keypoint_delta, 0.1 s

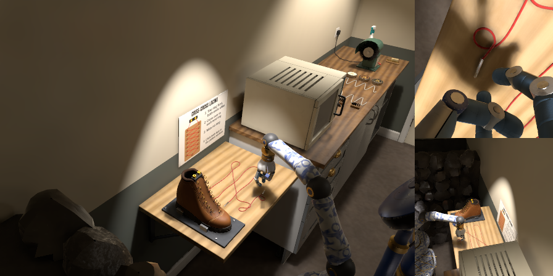R 335 1163 1403, 1 100 0, -80 1 60, 29, tips 0 29 102, 16 10 147, -17 9 147. Base. Camera 2038, 3 54 84, 100 -5 0

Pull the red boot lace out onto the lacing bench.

R501501501503499504497499495t500500500i501500500m501500500 B500500500
